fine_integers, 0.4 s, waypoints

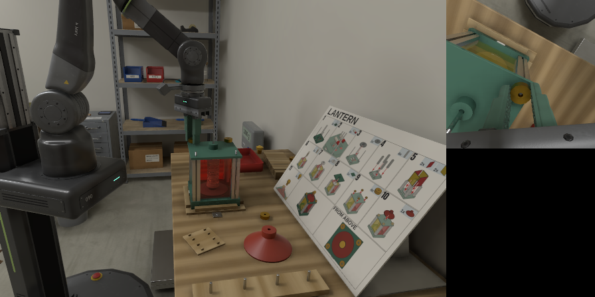R 422 75 169, 0 0 -100, -84 55 0, 22. Base. Camera 688 -660 406, -22 92 -32, 97 24 3
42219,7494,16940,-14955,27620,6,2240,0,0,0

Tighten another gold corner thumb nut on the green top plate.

42242,7431,16964,-9343,29993,3,3740,-10,4,0
